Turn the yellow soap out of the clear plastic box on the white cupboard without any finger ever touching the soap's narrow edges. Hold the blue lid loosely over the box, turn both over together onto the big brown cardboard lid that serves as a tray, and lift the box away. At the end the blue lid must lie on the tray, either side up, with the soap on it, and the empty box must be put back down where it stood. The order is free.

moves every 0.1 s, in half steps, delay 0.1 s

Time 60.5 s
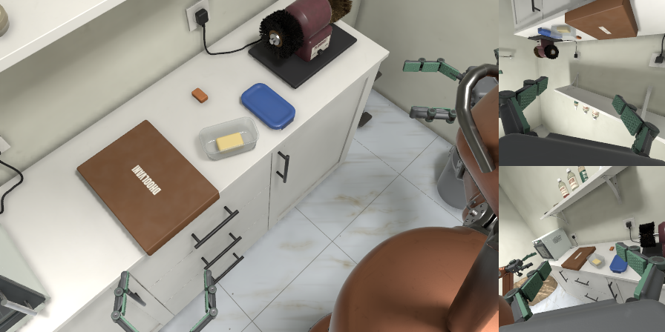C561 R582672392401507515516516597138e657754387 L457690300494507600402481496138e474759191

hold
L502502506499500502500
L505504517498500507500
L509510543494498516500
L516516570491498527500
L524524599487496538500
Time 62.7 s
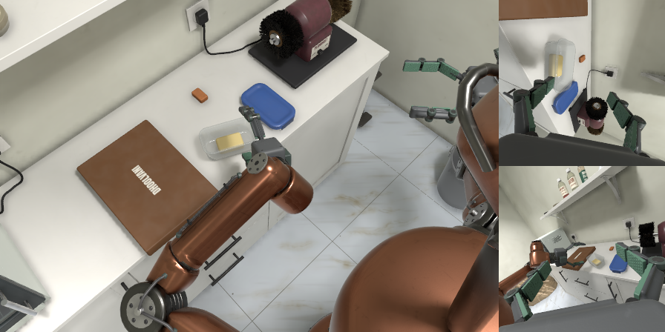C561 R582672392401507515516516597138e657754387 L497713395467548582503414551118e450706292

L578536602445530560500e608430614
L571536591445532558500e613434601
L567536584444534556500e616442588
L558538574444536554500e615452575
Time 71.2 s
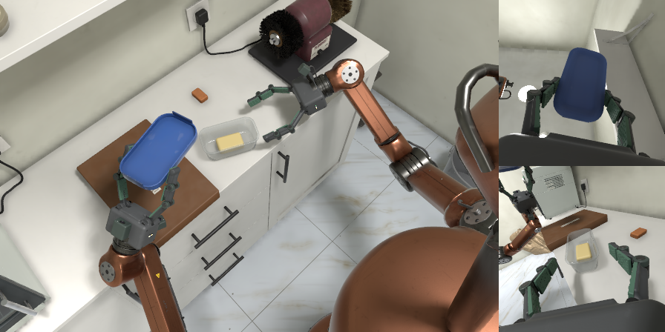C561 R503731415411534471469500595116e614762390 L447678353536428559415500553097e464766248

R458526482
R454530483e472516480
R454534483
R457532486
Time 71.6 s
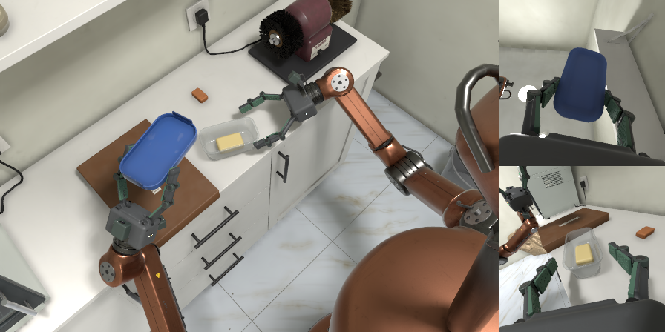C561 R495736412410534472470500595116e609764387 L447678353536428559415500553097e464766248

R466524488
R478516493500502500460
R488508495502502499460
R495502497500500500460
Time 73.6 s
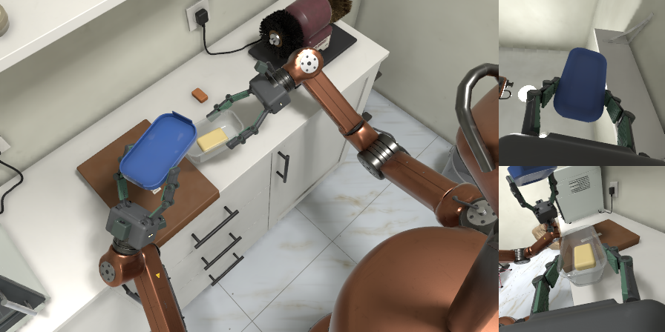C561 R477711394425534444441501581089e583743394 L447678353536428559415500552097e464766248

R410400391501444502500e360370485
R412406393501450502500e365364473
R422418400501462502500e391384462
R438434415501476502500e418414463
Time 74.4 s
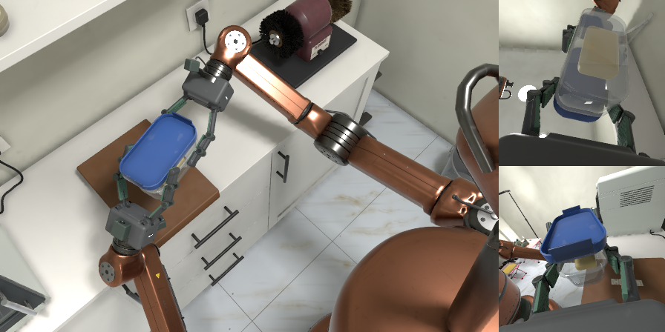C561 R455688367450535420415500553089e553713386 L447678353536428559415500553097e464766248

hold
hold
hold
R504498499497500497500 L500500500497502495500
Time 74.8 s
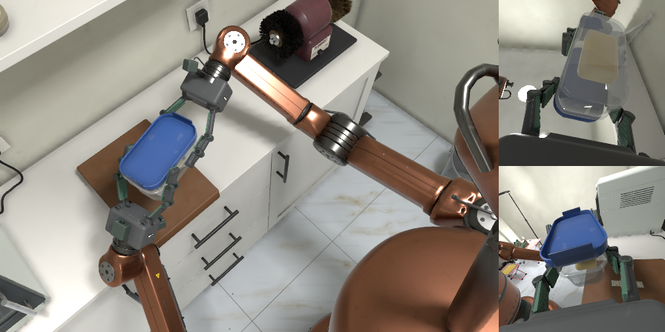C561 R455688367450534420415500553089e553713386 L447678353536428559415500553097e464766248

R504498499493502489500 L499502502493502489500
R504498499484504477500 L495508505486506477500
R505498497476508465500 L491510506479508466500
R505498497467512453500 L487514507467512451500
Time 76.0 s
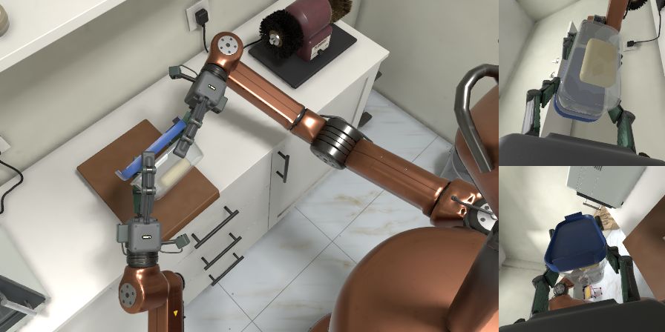C561 R457687365459517410462586534089e550714384 L441684357500463593463586534097e455754221

R499500498441504439500 L494518508441504439500e431308435
R496500501441502439500 L495520505439502440500e442288445
R497500503441500441500 L496522501439500440500e460274457
R497500503443498440500 L496524499439498441500e478278471
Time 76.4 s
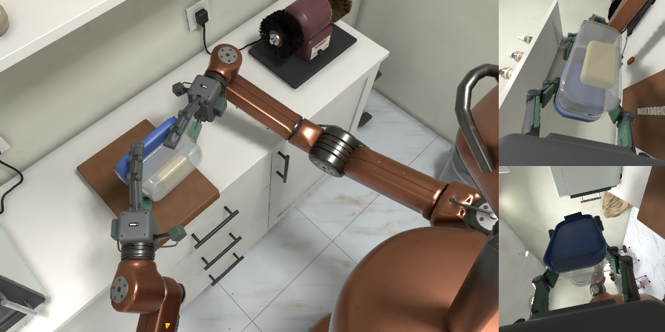C561 R457688365460500408499600500089e550719381 L440687358495498600500600502097e443724210

R495500505446496442500 L495522495442496443500e492308492
R493502506446494442500 L494522493444492442500
R492506508445492440500e494534477 L498522492443492440500
R488508509445490438500e496532476 L503524495445490438500
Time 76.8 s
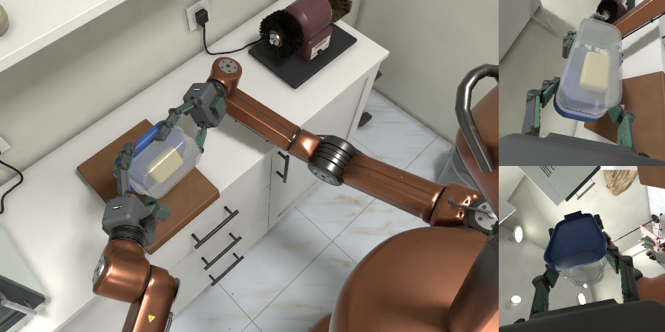C561 R455688366460482410539585466089e549726377 L438693358498537593539586467097e440688209

R488510509445488438500e496530476 L509524494444490436500
R488510509446486436500e499528482 L511526493445488434500
R487514512448486435500e502528483 L511526493447486431500
R487514512452486436500 L511524495450486435500
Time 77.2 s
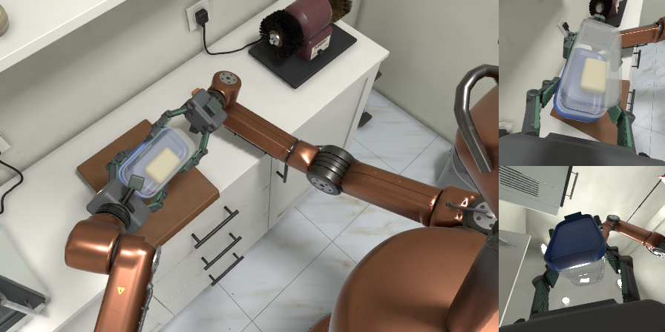C561 R453690368458471414566554449089e549730374 L439697357510560579567555450097e438685217

R487514512458486441500 L511520495455486439500
R488514509464486449500 L509516496464488449500
R491512506470488458500 L507514496472490458500
R495508503480492470500 L505510497480492470500
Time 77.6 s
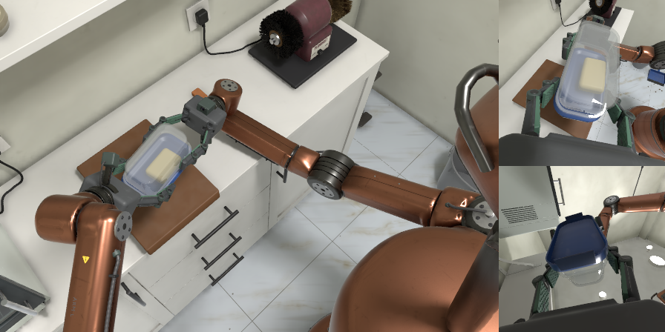C561 R451693370454466418583514447089e549734373 L441700356529572564584514447097e435684230

R496504501489496480500 L503506497487496481500
L501502498494498491500
R500500500497500497500
hold
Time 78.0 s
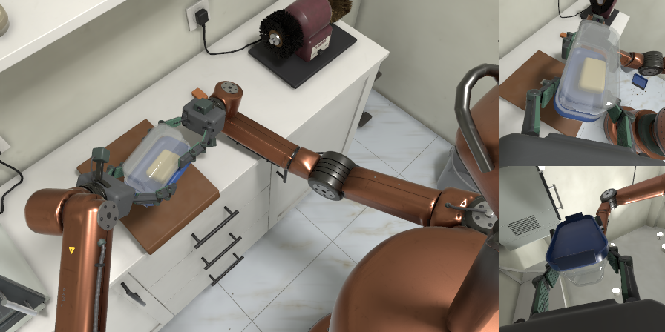C561 R450694370452466419586501448089e550735372 L441701356536573559586500448097e435685234

L502498499
R502498499500500500500
hold
hold
R502494499 L500506500
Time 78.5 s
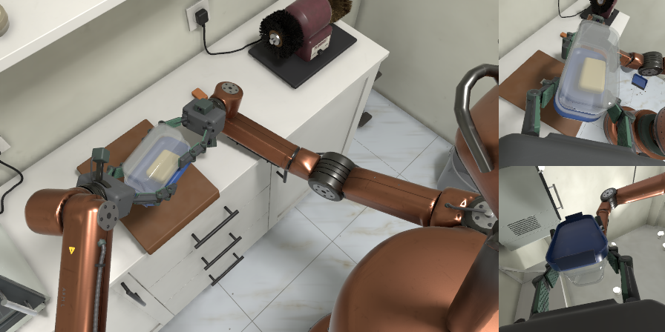C561 R450694370451465420586500448089e550736372 L441702356535573559586500448097e435685234

R502488499 L500516500
R504478499 L500536500
R506474498 L500554500
R511474501501500502500 L496572501e499524482
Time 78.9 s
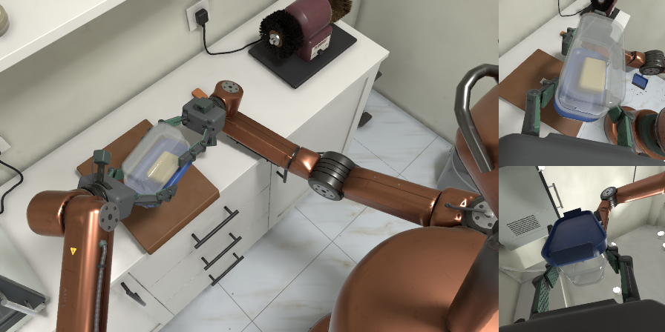C561 R450692370451466420586500448089e550735373 L441705356535573559586500448097e435687233

R515478502503502505500 L491582504e499526488
R520486505507504511500 L484586508502498499500
R522494505513508519500 L478586512
R527504507520514528500 L474580513
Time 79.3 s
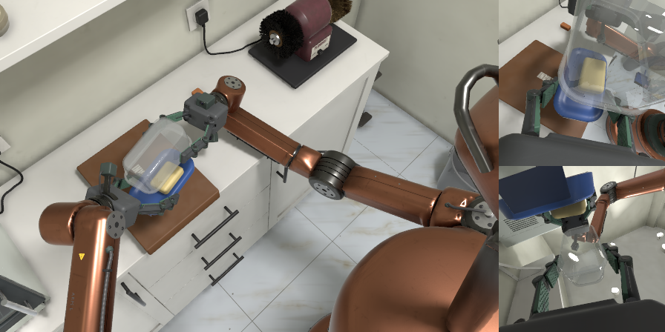C561 R453688371451466420585504447089e552736374 L439720357535572559586500449097e435692232

R529510509529518538500 L472574513500498500500
R532518512537522546500 L474564513
R535522514545524552500e522522507 L480556509
R535528514551526553500e525524508 L487540505
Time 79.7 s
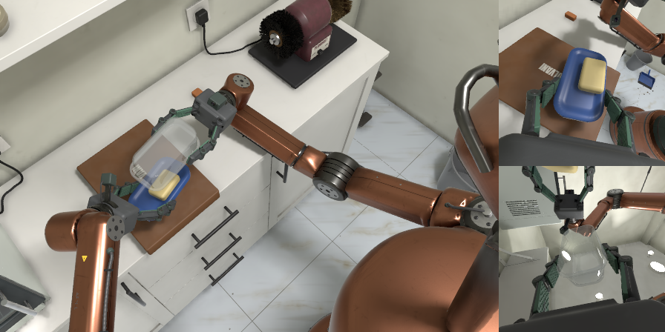C561 R457690373450469419574533441089e555741375 L435733359535572560586500449097e434698234

R538530517555526554500 L492528502501498502521
R539534521559526553500
R540538525561524550500
R540542525562522548500 L502500499
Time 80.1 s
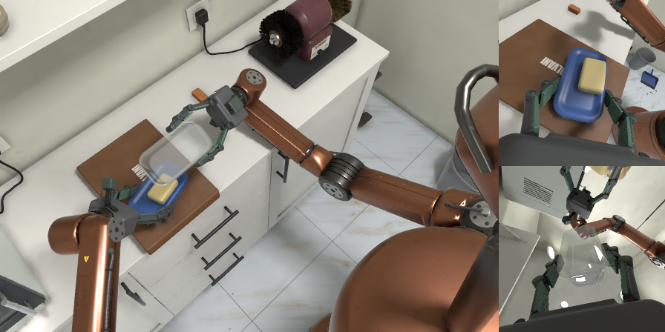C561 R463695375446477419551568447089e560744377 L433738359534572560587500450103e434700234

R540542527564520545500
R541544529565520545500e545522521
R539544531567518542500e547520521
R540544533568518540500e547520521 L500498500
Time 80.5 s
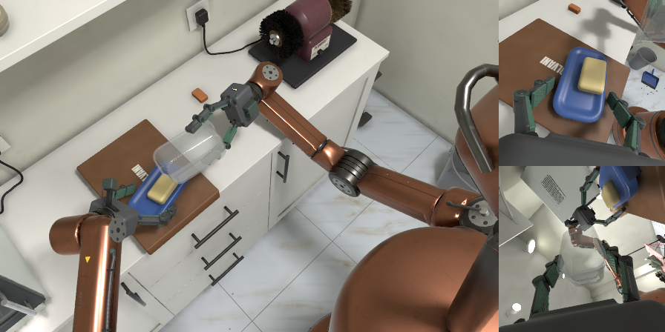C561 R469703380439492421522594474089e568748381 L433738359534572560587500450118e434700234

R538542536570516538500 L499496496
R537544538571514535500 L493486489
R535542540571512535500 L488474476
R535542540571510533500 L480460464
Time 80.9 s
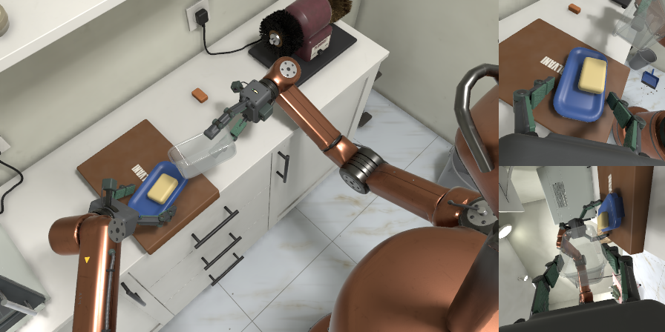C561 R477712387430511429495598520089e579752386 L433737359534572560587501450118e435699233

R533540541571508533500e552516515 L478450456e502468468
R531540541572508531500e551518512 L478446456e503466470
R530540542572508531500e550518508 L484446461
R528538542574506528500e553520507 L489454468
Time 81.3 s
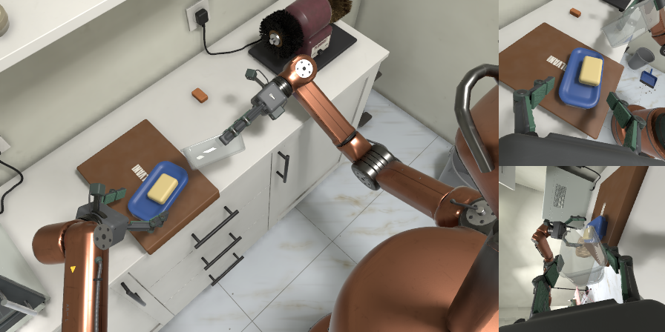C561 R482718393424523439480581555089e586754388 L429730352534572560587501450118e435695228

R527538540574506528500e554520502 L494460477
R523534540571504527500e551522499 L500468485
R521536540569504525500e552526495 L503470495499498498500
R520534536562504523500e547526492 L508474500
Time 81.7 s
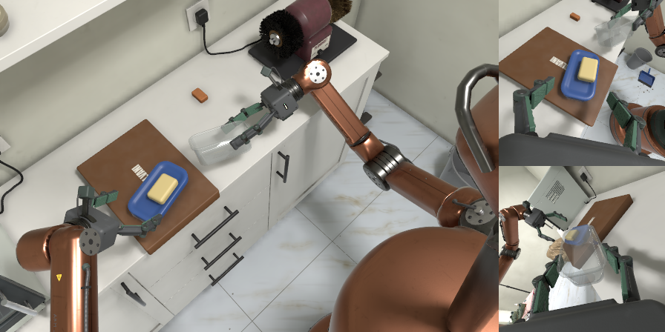C561 R486725401417532455472545585089e595757389 L428722348534572560587501450118e436691225

R517534535553504519500e543528489 L511480503
R514534529541504516500e536526487 L514484505
R513534526532502510500e528522487 L512488505500498500500
R509534520520502507500 L508492506
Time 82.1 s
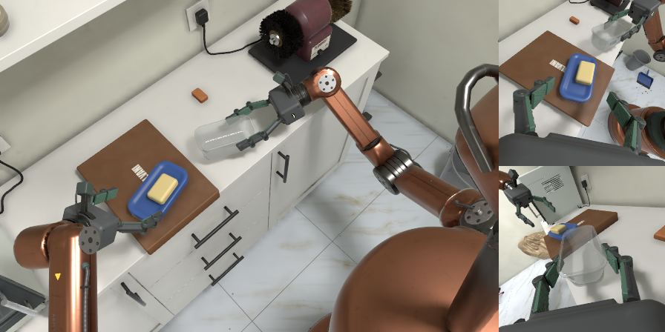C561 R489731407412535468470511595089e603762388 L429719348534572560587500451118e436690226

R508532516511500503500 L505494503
R504530509
R502526506
R501518502
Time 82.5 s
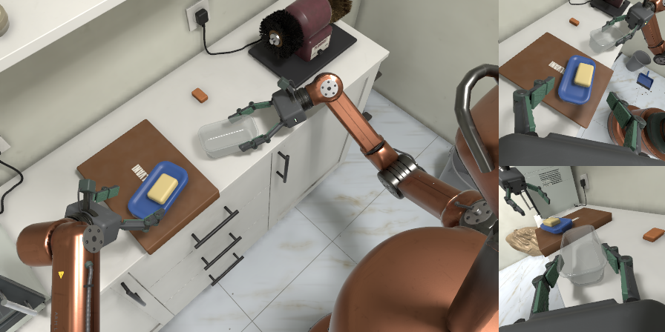C561 R490738410410535472470500595089e606765385 L430718349534572561588500452118e436690226

R500510500
R502506499
hold
hold
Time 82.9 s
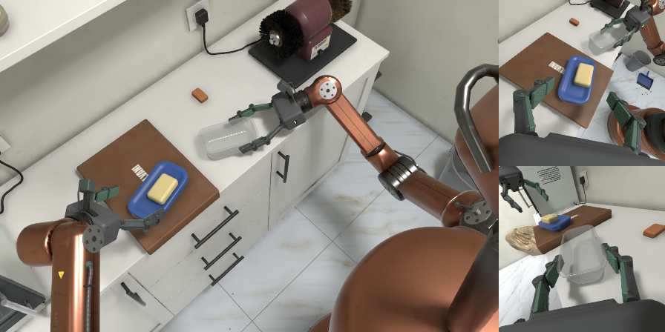C561 R490740411410534472470500595089e606766385 L430717349534572561588500452118e436690226

R500502500500500500527
hold
hold
hold
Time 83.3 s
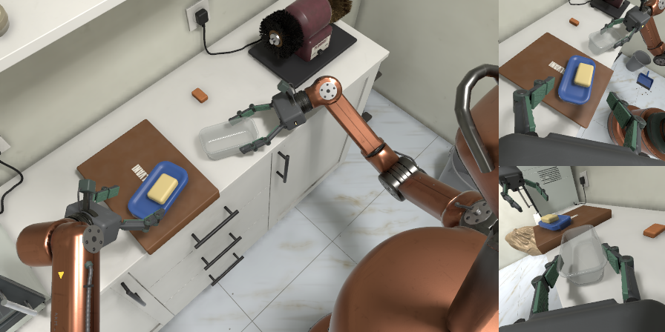C561 R490740411410534472470500595096e606766385 L430718349534572561588500452118e436690226

hold
hold
R502496499
R511488503
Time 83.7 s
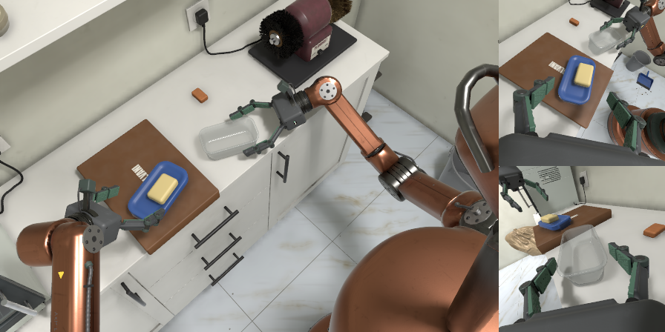C561 R490740411410534472470500595116e606766385 L430718349534572561588500452118e436690226

R524476506
R549456514
R569438519
R583424526e539474529
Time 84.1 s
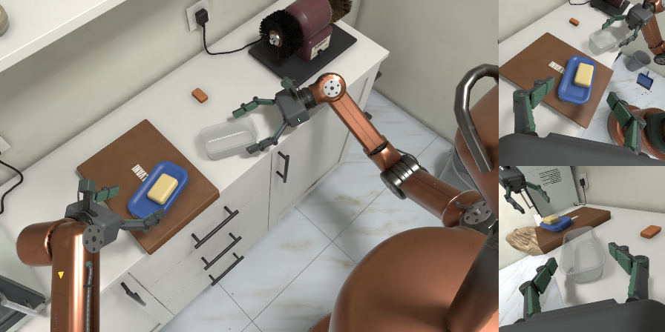C561 R494737412410534472470500595116e608765386 L430718349534572561588500452118e436690226

R583422524e535470530
R567436520e527474524
R547456513e522480519
R524478506e511490510
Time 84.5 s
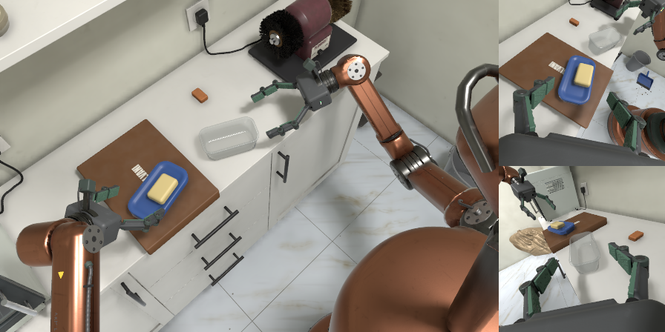C561 R508724416410534472471500596116e615760391 L430717349534572561588500452118e436689226

hold
R502496499
hold
hold
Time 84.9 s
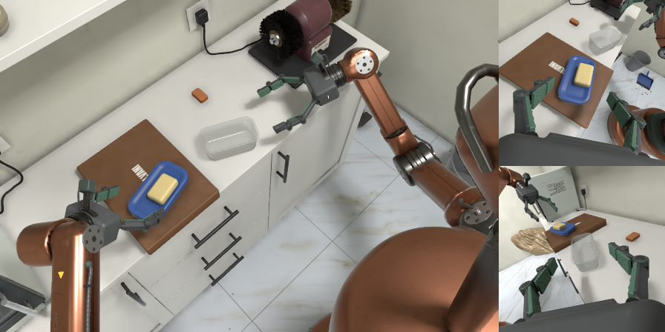C561 R511721417410534472470500596116e616759393 L430718349534572561588500452118e436690226

hold
hold
hold
hold
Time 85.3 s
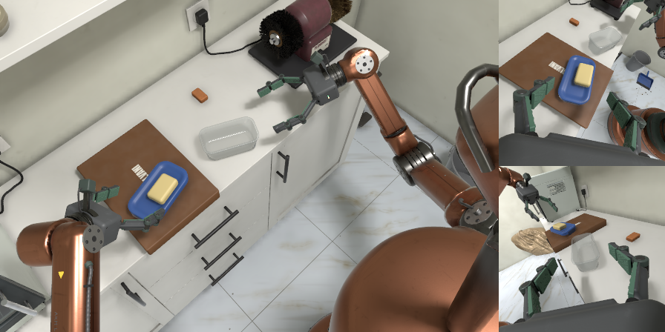C561 R511721417410534472470500595116e616758393 L430718349534572561588500452118e436690226

hold
hold
hold
hold
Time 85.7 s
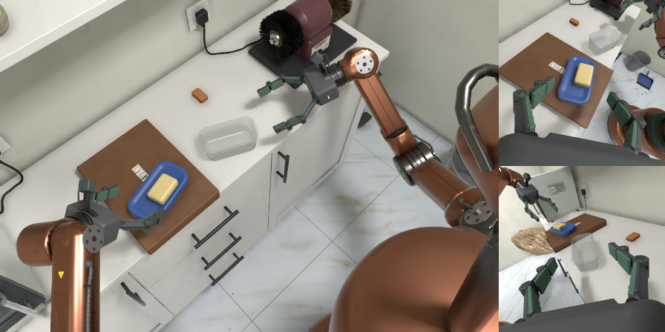C561 R511721417410534472470500595116e616758393 L430718349534572561588500452118e436690226

done
